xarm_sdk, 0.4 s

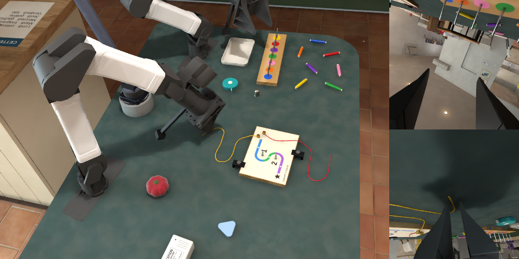R 250 -15 794, 28 45 -85, -86 51 -1, 17. L 275 337 913, 91 -36 -20, 33 93 -15, 75. Camera 617 -631 1598, -37 56 -74, 88 46 -10
right.set_servo_cartesian([249.5, -15.2, 793.6, -179.5, 32.2, -120.7])
right.set_gripper_position(196)
left.set_servo_cartesian([274.6, 337.3, 913.2, -143.5, 75.8, -164.2])
left.set_gripper_position(850)

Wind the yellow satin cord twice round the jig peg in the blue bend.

right.set_servo_cartesian([249.8, -12.0, 793.5, -179.9, 32.9, -120.8])
right.set_gripper_position(0)
left.set_servo_cartesian([274.6, 337.4, 913.2, -143.6, 75.8, -164.2])
